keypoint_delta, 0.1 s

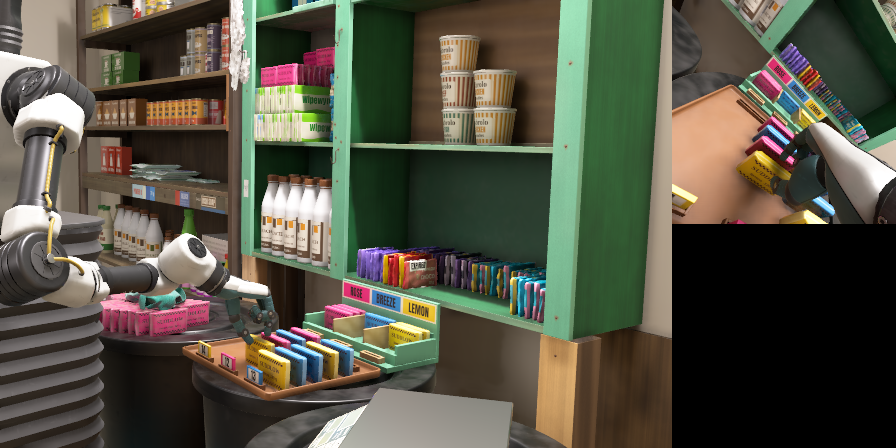R -146 378 1437, 28 96 5, 78 -26 58, 14, tips 15 27 124, 16 68 126, 6 44 74, -10 40 66, -22 39 59. Base. Camera 1087, 0 11 99, 100 -2 0

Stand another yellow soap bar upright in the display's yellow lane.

R500511500506499505494503496t500505500i500494500m500500499r500500500l500500499 B500500500
